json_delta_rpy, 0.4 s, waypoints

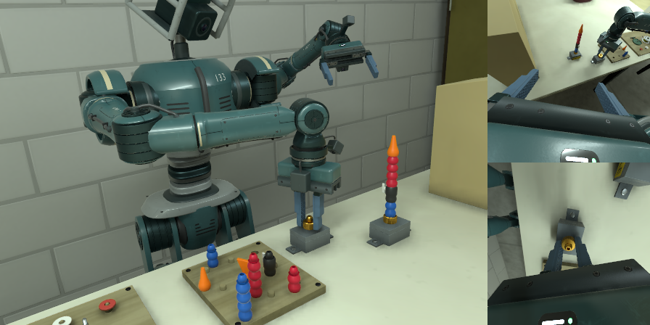R 481 51 1051, -1 -1 -100, 90 43 -1, 24. L 263 382 1292, 75 -35 -56, -47 -88 -8, 110. Base. Camera 1020 -380 1388, -84 46 -29, 50 87 -7

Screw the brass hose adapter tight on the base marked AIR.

{"right": {"position": {"x": -0.2, "y": 3.1, "z": 0.4}, "rotation": {"roll": 0.0, "pitch": -0.7, "yaw": -50.8}, "grip": 0.17}, "left": {"position": {"x": 0.4, "y": 0.8, "z": -0.5}}, "base": {"forward": -0.7, "left": -0.2, "turn_left": 0.0}}
